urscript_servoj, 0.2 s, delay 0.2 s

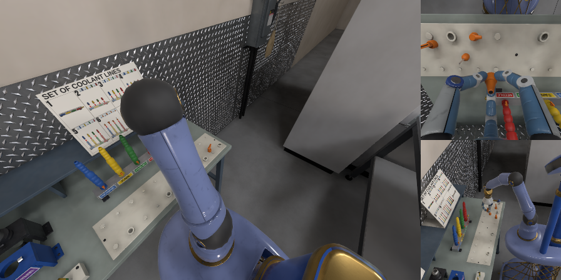R joints -3 19 -35 118 15 47 -101, 407 -173 131, 1 0 -100, 49 87 1, 16, tips 0 -16 146, 14 8 145, -14 9 145. Torso joints 531. Base. Camera -10 90 729, 43 -52 -74, -77 -64 0
servoj([-0.0594, 0.3274, -0.6053, 2.0569, 0.2599, 0.8211, -1.7545])
rq_move(227)
set_thumb([0.000, -0.016, 0.146])
set_index([0.014, 0.008, 0.145])
set_middle([-0.014, 0.009, 0.145])
set_torso([0.531])
set_base([0.000, 0.000, 0.0000])

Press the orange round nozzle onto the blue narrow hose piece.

servoj([-0.3170, 0.2860, -0.6086, 1.9086, 0.1967, 1.0032, -1.4356])
rq_move(253)
set_thumb([0.000, 0.004, 0.134])
set_index([-0.011, -0.007, 0.127])
set_middle([0.011, -0.007, 0.127])
set_base([0.000, 0.000, -0.0004])
